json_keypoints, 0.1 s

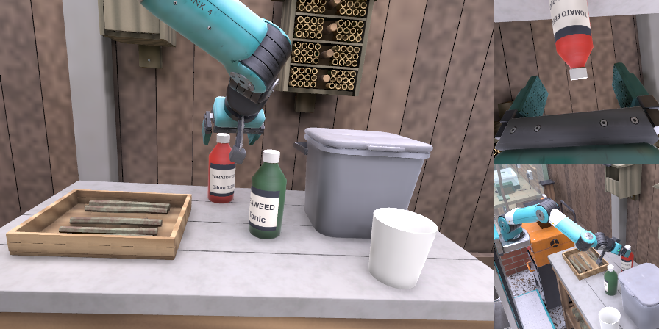R 698 -539 179, 74 20 -65, -26 97 0, 94. Camera 62 -542 284, 96 -6 -26, -5 -100 7
{"arm": {"points": [609.2, -562.9, 256.3, 712.4, -594.0, 178.5, 682.8, -483.9, 178.8]}}

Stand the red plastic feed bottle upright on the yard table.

{"arm": {"points": [611.4, -562.6, 273.2, 714.5, -593.6, 195.4, 684.8, -483.5, 195.7]}}
